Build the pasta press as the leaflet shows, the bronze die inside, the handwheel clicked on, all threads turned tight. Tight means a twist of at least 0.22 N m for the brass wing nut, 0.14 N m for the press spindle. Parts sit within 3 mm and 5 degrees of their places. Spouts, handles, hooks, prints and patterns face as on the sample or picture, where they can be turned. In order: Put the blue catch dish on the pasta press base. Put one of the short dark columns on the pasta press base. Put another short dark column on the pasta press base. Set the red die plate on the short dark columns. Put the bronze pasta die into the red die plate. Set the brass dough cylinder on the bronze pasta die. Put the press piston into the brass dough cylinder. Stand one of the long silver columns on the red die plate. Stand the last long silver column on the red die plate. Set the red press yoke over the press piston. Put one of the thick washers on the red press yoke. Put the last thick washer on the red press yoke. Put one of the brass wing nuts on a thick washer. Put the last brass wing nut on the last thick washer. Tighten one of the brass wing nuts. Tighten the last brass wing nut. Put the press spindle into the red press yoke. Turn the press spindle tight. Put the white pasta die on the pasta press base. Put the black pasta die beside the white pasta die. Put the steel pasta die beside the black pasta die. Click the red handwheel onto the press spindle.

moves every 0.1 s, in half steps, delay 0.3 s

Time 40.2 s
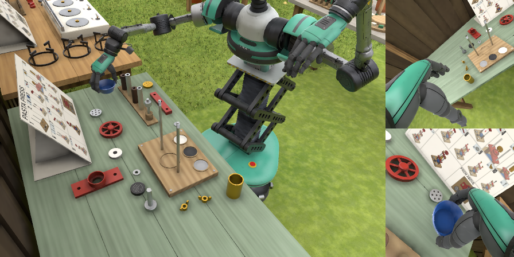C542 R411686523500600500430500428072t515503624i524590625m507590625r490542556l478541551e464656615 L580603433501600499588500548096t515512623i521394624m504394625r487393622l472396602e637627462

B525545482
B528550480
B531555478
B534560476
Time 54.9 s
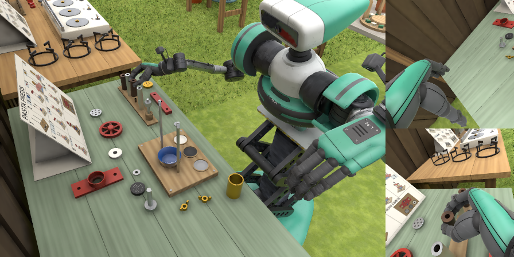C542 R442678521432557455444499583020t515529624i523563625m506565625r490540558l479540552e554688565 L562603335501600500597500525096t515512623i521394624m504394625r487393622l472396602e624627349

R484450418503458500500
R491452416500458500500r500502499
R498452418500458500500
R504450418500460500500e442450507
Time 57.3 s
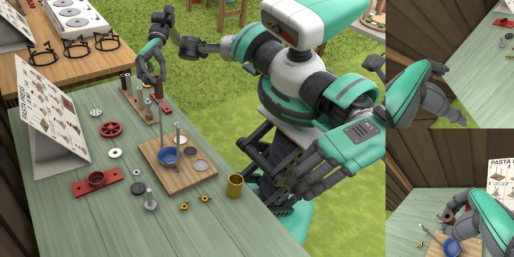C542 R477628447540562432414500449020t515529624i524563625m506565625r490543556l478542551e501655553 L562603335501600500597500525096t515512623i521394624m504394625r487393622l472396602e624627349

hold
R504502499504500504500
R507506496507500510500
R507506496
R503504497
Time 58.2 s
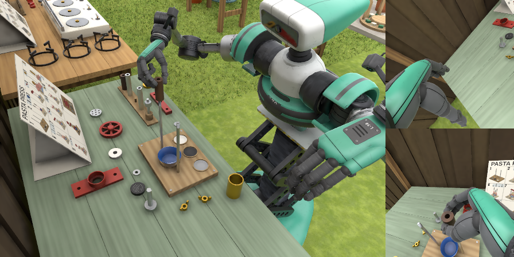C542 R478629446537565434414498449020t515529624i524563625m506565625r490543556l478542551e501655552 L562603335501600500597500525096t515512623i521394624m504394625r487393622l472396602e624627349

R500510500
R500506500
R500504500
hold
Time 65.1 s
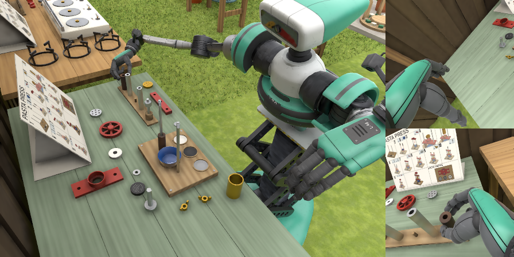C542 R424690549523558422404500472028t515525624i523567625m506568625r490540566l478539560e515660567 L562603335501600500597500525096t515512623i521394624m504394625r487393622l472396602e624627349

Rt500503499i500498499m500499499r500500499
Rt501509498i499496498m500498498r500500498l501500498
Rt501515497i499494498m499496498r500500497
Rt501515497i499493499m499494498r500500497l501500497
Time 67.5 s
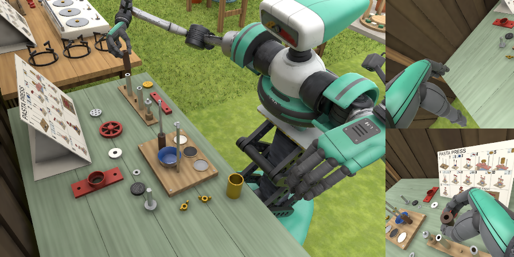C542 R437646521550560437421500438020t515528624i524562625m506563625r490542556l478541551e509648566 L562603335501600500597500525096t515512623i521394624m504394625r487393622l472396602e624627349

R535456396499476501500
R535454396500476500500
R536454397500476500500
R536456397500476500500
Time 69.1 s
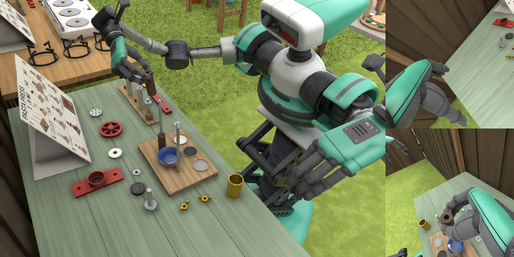C542 R472619438578561484480500402020t515528624i524562625m506563625r490543556l478542551e488642512 L562603335501600500597500525096t515512623i521394624m504394625r487393622l472396602e624627349

R563534461500484500500
R544526479500488500500
hold
hold
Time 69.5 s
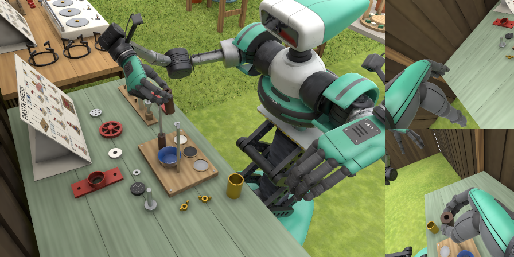C542 R487624422579561498497500400020t515528624i524562625m506563625r490543556l478542551e491645500 L562603335501600500597500525096t515512623i521394624m504394625r487393622l472396602e624627349

hold
hold
R503502500498500513500
R504504499498500521500e496490513
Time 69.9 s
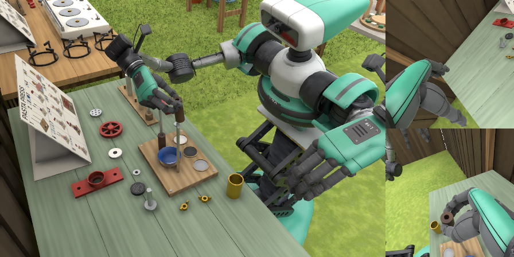C542 R492628419579561502502501400020t515528624i524562625m506563625r490543556l478542551e492648498 L562603335501600500597500525096t515512623i521394624m504394625r487393622l472396602e624627349

R506504500498500518500
R501504501
R500504500
R500504500
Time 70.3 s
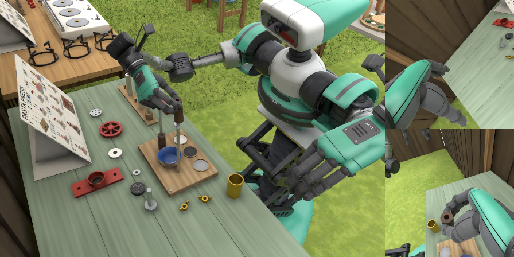C542 R492628419574567501502500400020t515528624i524562625m506563625r490543556l478542551e491647499 L562603335501600500597500525096t515512623i521394624m504394625r487393622l472396602e624627349

R500504500
R500506500
R500508500
R501508501
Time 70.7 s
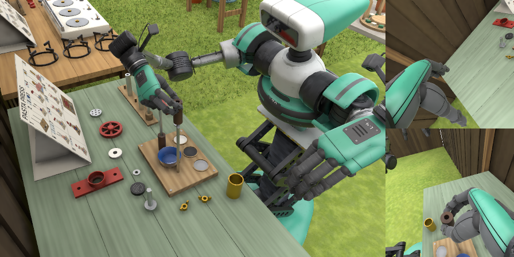C542 R493630419572569501502500400020t515528624i524562625m506563625r490543556l478542551e491647500 L562603335501600500597500525096t515512623i521394624m504394625r487393622l472396602e624627349

hold
R501502501
R500500500
hold
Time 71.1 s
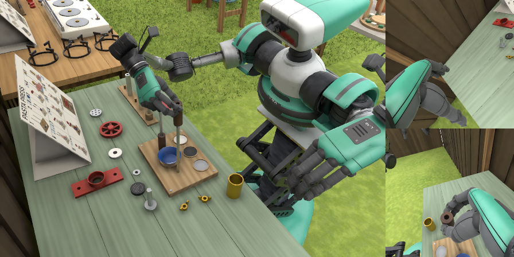C542 R493631419572569501502500400020t515528624i524562625m506563625r490543556l478542551e491648500 L562603335501600500597500525096t515512623i521394624m504394625r487393622l472396602e624627349

hold
R501522501
R501548501
R501576501
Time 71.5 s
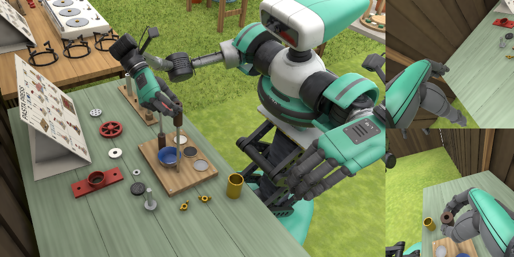C542 R492631419572569501502500400020t515528624i524562625m506563625r490543556l478542551e491648501 L562603335501600500597500525096t515512623i521394624m504394625r487393622l472396602e624627349

R500588500
R500596500
R500596500500500503500
R501598501
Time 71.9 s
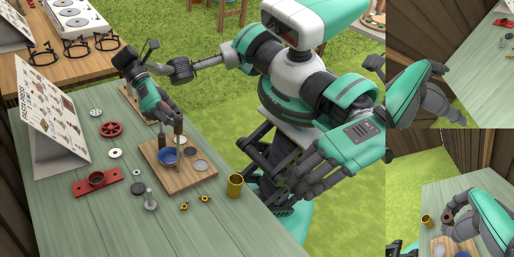C542 R493642419572569501502500400020t515528624i524562625m506563625r490543556l478542551e492654503 L562603335501600500597500525096t515512623i521394624m504394625r487393622l472396602e624627349

R501598501
R500598500
R500596500e515534519
R501588501m500493497e514528517
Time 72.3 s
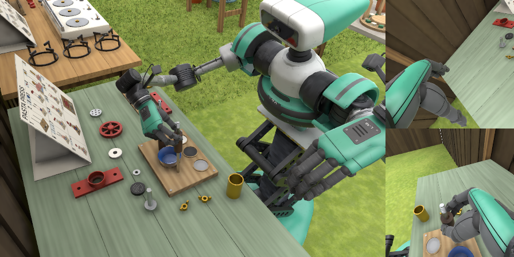C542 R493662419571570501502500400020t515528624i524562625m506563625r490543556l478542551e495664507 L562603335501600500597500525096t515512623i521394624m504394625r487393622l472396602e624627349

R501578501
R500556500
R500536500500502500500t500510498i499496499m500495498
R500516500500504500500t500503499i500499499m500498499
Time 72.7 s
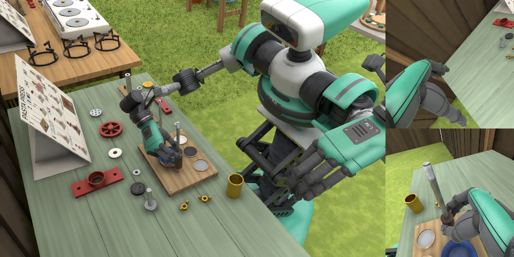C542 R493681419571570501502500400020t515528624i524562625m506563625r490543556l478542551e498671511 L562603335501600500597500525096t515512623i521394624m504394625r487393622l472396602e624627349

R501504501500504500500t500499500i500501500m500501500
Rt500499500i500501500
R499500501500502500500t500498500i500502500m500502500
Rt500498500i500503500m500502500
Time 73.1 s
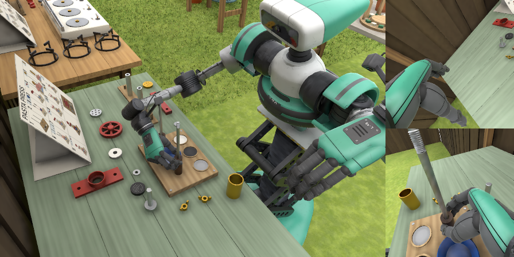C542 R493687419571570500500500400021t515527624i524563625m506564625r490543556l478542551e500674512 L562603335500600500597500525096t515512623i521394624m504394625r487393622l472396602e624627349

Rt500495500i500507500m500507500r500499501l500499501
Ri500507500r500498504
Rt500498500r500499504l501499503
Rr500499507l501498506
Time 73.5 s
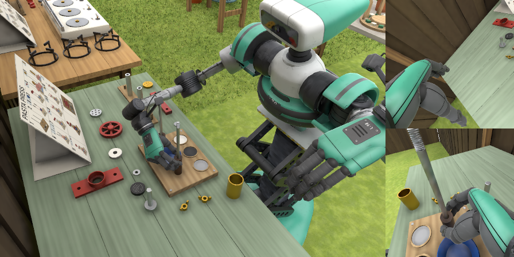C542 R493688419571570499499500400026t515525624i524565625m506566625r490543556l478542551e500674512 L562603335501600500597500525096t515512623i521394624m504394625r487393622l472396602e624627349

R500488500
R501468499r500499505l500500503
R492446497500502506500t500494500i500506500m500506500r500500502l500500502
R473430496500508514500t500488500i500512500m500511500r500500502
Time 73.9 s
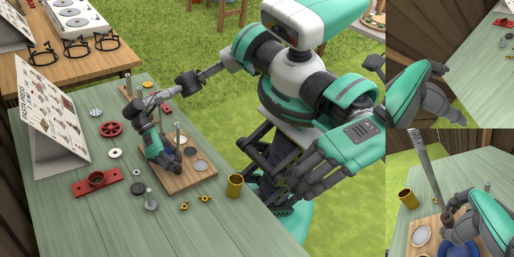C542 R493688419571570499499500400035t515522624i524572625m506572625r490541562l478540556e500674512 L562603335501600500597500525096t515512623i521394624m504394625r487393622l472396602e624627349

R446432494501514521500t500484500i500516500m500516500r500500501
R421444491501518527500t500486500i500513500m500513500l501500501
R407462488503520531500t500492500
R398478485504520533500
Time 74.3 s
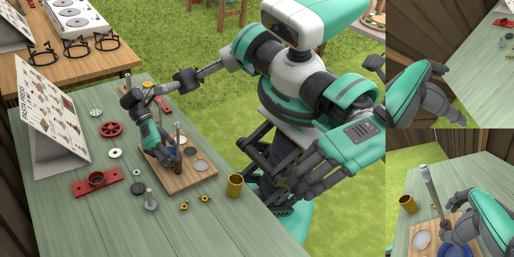C542 R489677419567574497496500400051t515514624i524580625m506580625r490540566l478539559e498671511 L562603335501600500597500525096t515512623i521394624m504394625r487393622l472396602e624627349

R397492484505520531500
R397506484507520533500
R398518485507520533500
R400528484508520534500
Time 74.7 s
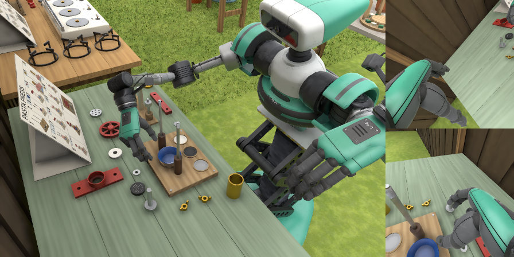C542 R469670416550586491482500402071t515504624i524590625m506590625r490540566l479539559e494661508 L562603335501600500597500525096t515512623i521394624m504394625r487393622l472396602e624627349

R403538484510522533500
R407548482511520531500
R412558485511520531500
R418566485512520533500
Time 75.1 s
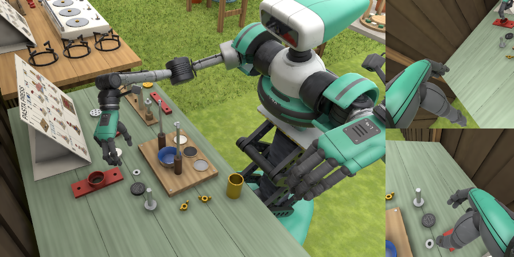C542 R448674413529595491469500405072t515503624i524590625m506590625r490540566l479539559e492654502 L562603335501600500597500525096t515512623i521394624m504394625r487393622l472396602e624627349

R435566488511518528500
R458558491510514521500
R476542496506510514500
R490522499503504509500
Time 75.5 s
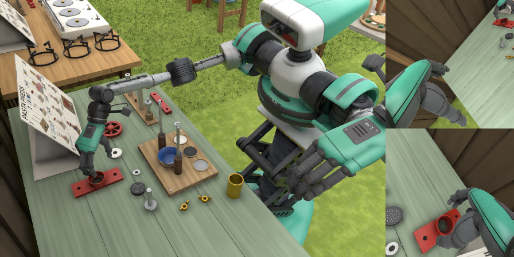C542 R430686410508600496456500410072t515503624i524590625m506590625r490540566l479539559e493650494 L562603335501600500597500525096t515512623i521394624m504394625r487393622l472396602e624627349

hold
hold
hold
hold
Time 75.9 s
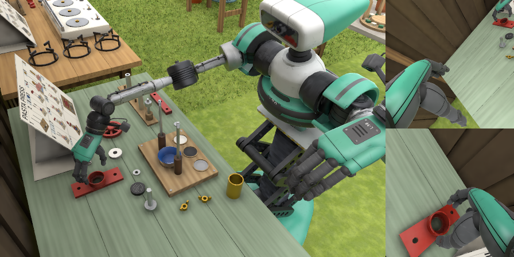C542 R425693410500600500451499413072t515503624i524590625m506590625r490540566l479539559e495650490 L562603335501600500597500525096t515512623i521394624m504394625r487393622l472396602e624627349

R501500499
R501502499
hold
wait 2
R500518503501502499500t500503500i500497500m500497500
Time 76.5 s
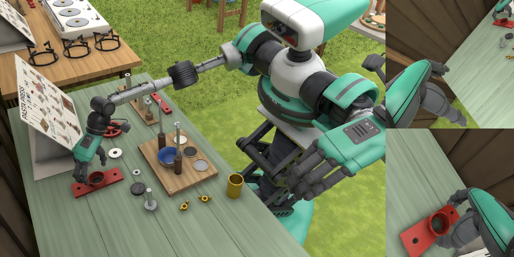C542 R425693409499600500451499413072t515503624i524590625m506590625r490540566l479539559e495651490 L562603335501600500597500525096t515512623i521394624m504394625r487393622l472396602e624627349

R500538506t500506500m500498500
R501546504t500512500i499494500m500496499r500500498l500500498
R500536503t500505500i500495500m500496500r500500499l500499500
R501520501t500505500i500494500m500495500r500500501
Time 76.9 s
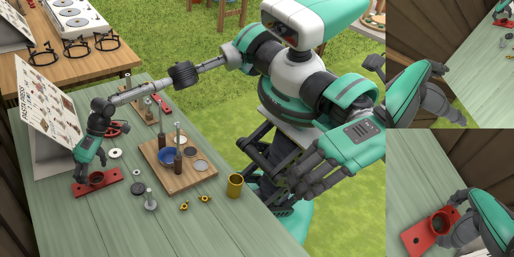C542 R425696410500600500450500413069t515505624i524589625m506589625r490540566l479539559e495651490 L562603335501600500597500525096t515512623i521394624m504394625r487393622l472396602e624627349

Rt500499500i500495500m500495500r500500501l500500501
Ri500495500m500495500
R500500500i500500501m500495500
Rm500495500
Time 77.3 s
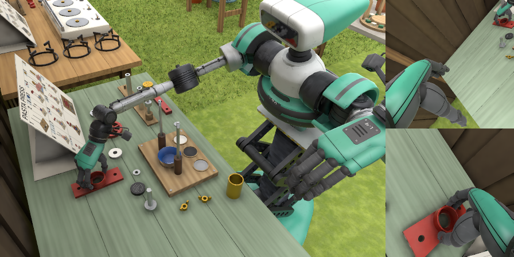C542 R425702410500600500450500413056t515512624i524582625m506584625r490540566l479539559e496654490 L562603335501600500597500525096t515512623i521394624m504394625r487393622l472396602e624627349

Rt500505500i500498500m500499500
Rt501512499i499494499m500496499r500500497l500500498
Rt501518498i499491498m500493498l501500497
Rt501517498i499491499m500492498r500500497
R500498500t501518498i499490499m500491498r500500497l501501497
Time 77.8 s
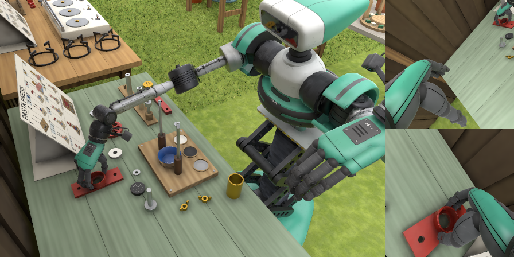C542 R425702410500600500450500413054t515512624i524581626m506580625r490540566l478539559e496654490 L562603335501600500597500525096t515512623i521394624m504394625r487393622l472396602e624627349

Rr500500497
Rr500500497l500500498
Rr500500497l500500498
hold
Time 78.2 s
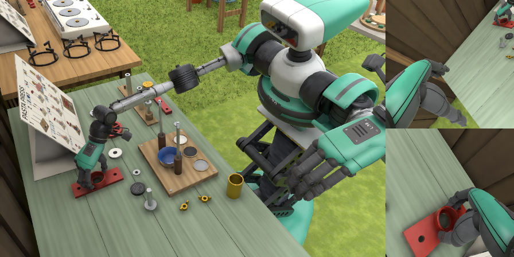C542 R425702410500600500450500413051t515513624i524579625m506580625r490540562l479540556e496654490 L562603335501600500597500525096t515512623i521394624m504394625r487393622l472396602e624627349

Rr500501497l500501498
R500496500
hold
Rr500501499l500501499
hold
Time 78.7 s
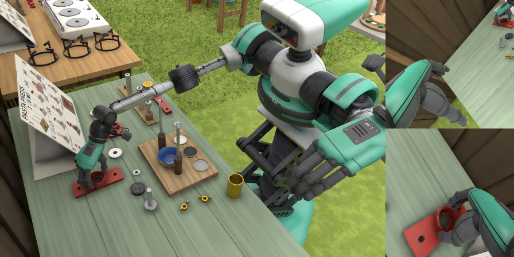C542 R425702410500600500450500413051t515513624i524579625m506580625r490541558l479540553e496654490 L562603335501600500597500525096t515512623i521394624m504394625r487393622l472396602e624627349

hold
R500476500500498500500r499501499e494486506
R503452503500494500500e490478510
R510424504499482501500
R523410509499470499500
R530404510499462499500
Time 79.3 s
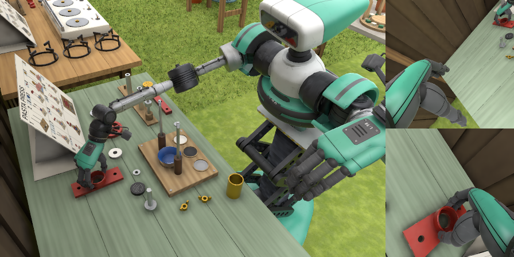C542 R425700410500600501451501413051t515513624i524579625m506580625r490542556l478542551e495653490 L561603335501600500597499525096t515512623i521394624m504394625r487393622l472396602e624627349

R531408512500460500500
R534412512500460500500
R535412513501462499500
R538412516501462499500
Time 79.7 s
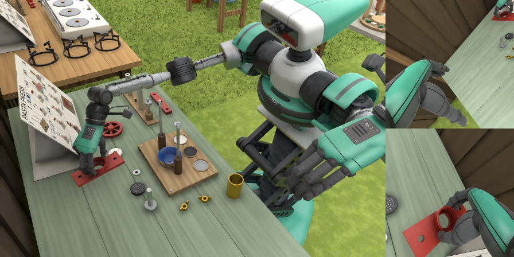C542 R429683412500600500470500405051t515513624i524579625m506580625r490542556l478542551e493648493 L562603335501600500597500525096t515512623i521394624m504394625r487393622l472396602e624627349

R539412514500462500500
R541414516499462499500
R542416517500462497500
R547418519501462499500
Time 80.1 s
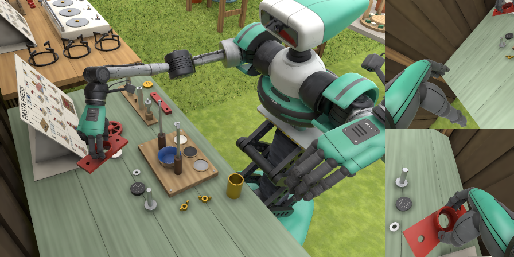C542 R436667414500600501497501400051t515513624i524579625m506580625r490542556l478542551e492642494 L561603335501600500597499525096t515512623i521394624m504394625r487393622l472396602e624627349

R549420519500462500500
R552422519500460500500
R554426520501460499500e506462497
R559430523501462499500e501468501
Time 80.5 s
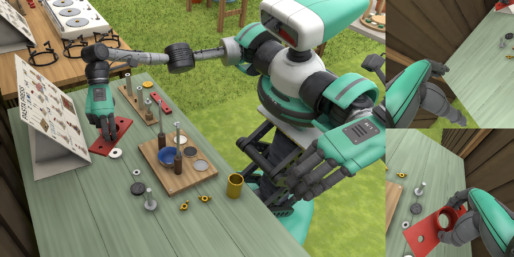C542 R445651418500600501523501403051t515513624i524579625m506580625r490542556l478542551e492634493 L561603335501600500597499525096t515512623i521394624m504394625r487393622l472396602e624627349

R562434526501462499500e503476506
R568438526500462500500e501486507
R573448529501462499500e498490516
R580466530501462499500e493498532
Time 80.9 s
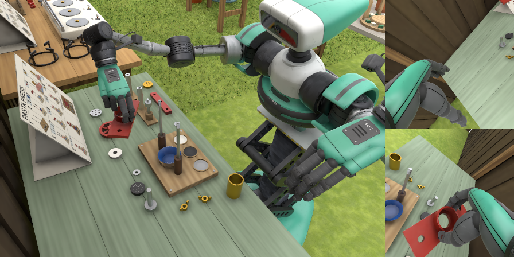C542 R456637422500600501549501413051t515513624i524579625m506580625r490542556l478542551e492628493 L561603335501600500597499525096t515512623i521394624m504394625r487393622l472396602e624627349

R582482532501462499500e490502541
R582504532501462499500e488510545
R575522530500464497500e490516547
R558536522500468497500e493516541
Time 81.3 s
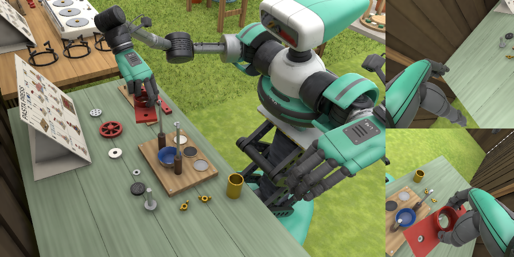C542 R471629427499600500570501429051t515513624i524579625m506580625r490542556l478542551e491626496 L562603335501600500597499525096t515512623i521394624m504394625r487393622l472396602e624627349

R539538514500476497500e494510528
R520528506503486497500e498506516
hold
hold
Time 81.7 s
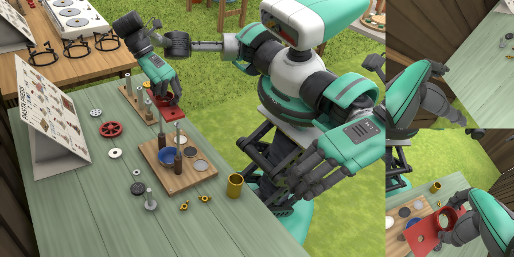C542 R484634432498600500585501448051t515513624i524579625m506580625r490542556l478542551e489629505 L562603335501600500597500525096t515512623i521394624m504394625r487393622l472396602e624626349

hold
R501500501
R503506503501500499500e500498508
R501508501e500498508
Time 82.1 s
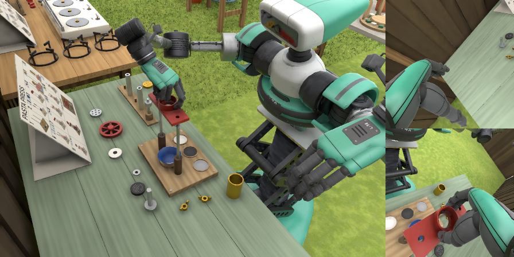C542 R485636433499600501587501451051t515513624i524579625m506580625r490542556l478542551e488629507 L561603335501600500597500525096t515512623i521394624m504394625r487393622l472396602e624627349

R501506501e500494511
R501506501e500498508
R501506501e500502506
R501506501e500504503
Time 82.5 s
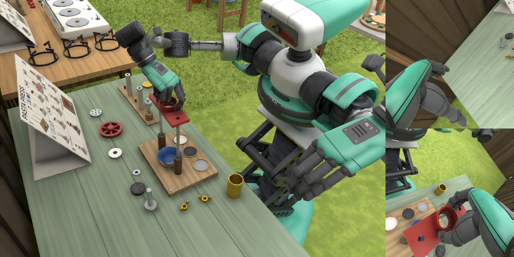C542 R486638433500600502587501451051t515513624i524579625m506580625r490542556l478542551e488629508 L561603335501600500597499525096t515512623i521394624m504394625r487393622l472396602e624627349

R500504500e500502503
hold
hold
hold
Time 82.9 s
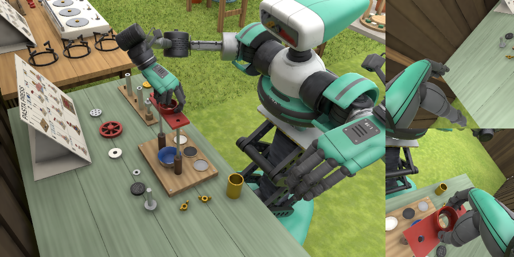C542 R486640433500600502587501451051t515513624i524579625m506580625r490542556l478542551e488629509 L561603335501600500597500525096t515512623i521394624m504394625r487393622l472396602e624627349

hold
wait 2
R501518501
R501542501
R501562501
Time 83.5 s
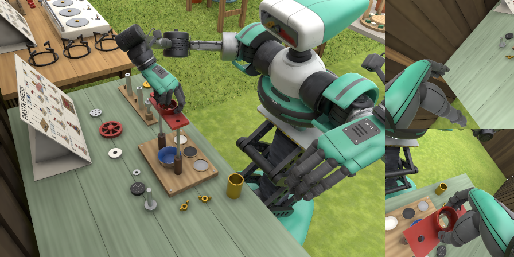C542 R485641433500600502587501451051t515513624i524579625m506580625r490542556l478542551e488630509 L562603335501600500597500525096t515512623i521394624m504394625r487393622l472396602e624627349

R501566501
R503568500
R503568500499498499500e501530518
R501568501e501526518
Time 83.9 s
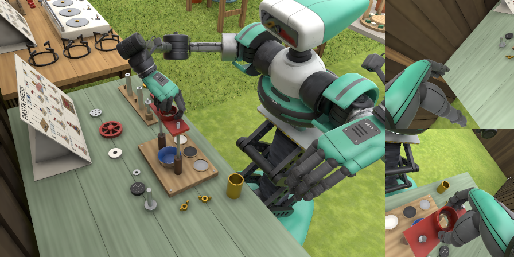C542 R485648433500600502587501451051t515513624i524579625m506580625r490542556l478542551e488634511 L562603335501600500597500525096t515512623i521394624m504394625r487393622l472396602e624627349

R501568501
R500566500
R500560500
R501546501
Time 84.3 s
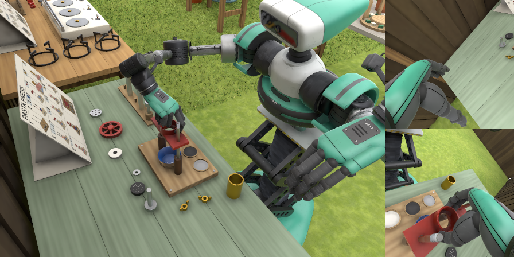C542 R486663433501600502588500452051t515513624i524579625m506580625r490542556l478542551e488640515 L562603335501600500597500525096t515512623i521394624m504394625r487393622l472396602e624627349

R503532500t500514498i499493499m500494499r500501500
R503514500500504500500t500505500i500498500m500498500
Rt500499500i500501500m500501500r500499500
R500500500500504500500t500499500i500501500m500501500r500499500
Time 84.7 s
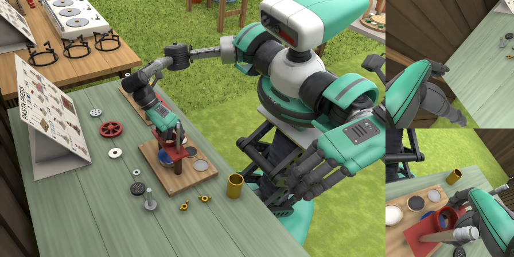C542 R486676433501600502588500452051t515513624i524579625m506579625r490542556l478542551e489646516 L561603335501600500597500525096t515512623i521394624m504394625r487393622l472396602e624627349

Rt500499500i500502500m500502500
Rt500498500i500503500m500503500
Rt500495500i500505500m500505500r500500501l500499501
R501500501t500496500m500504500r500498503l500498504
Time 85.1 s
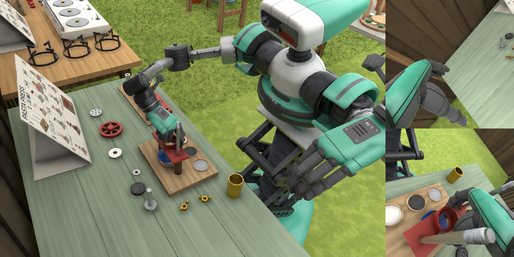C542 R486678433501600502587500450054t515511624i524581625m506581625r490542556l478542551e489647517 L562603335501600500597500525096t515512623i521394624m504394625r487393622l472396602e624627349

Rt500498500r500499506l500499503
Rr500499504l501498504
Rr500500503l501498503
R500496500r500500502l501499503
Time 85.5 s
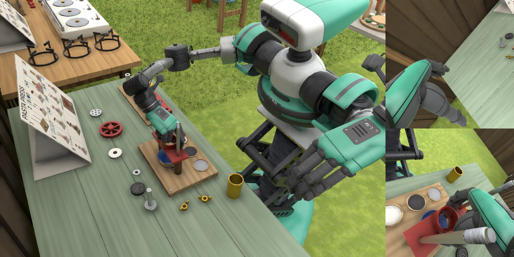C542 R486678433501600501587500450063t515507624i524585626m506585625r490541558l478541553e489647517 L562603335501600500597500525096t515512623i521394624m504394625r487393622l472396602e624627349

R500478500r500500502
R497454503r500500502l501500502
R484434510500504500500r500500502e496468501
R467426518500510500500r500500502l500500501e496462507
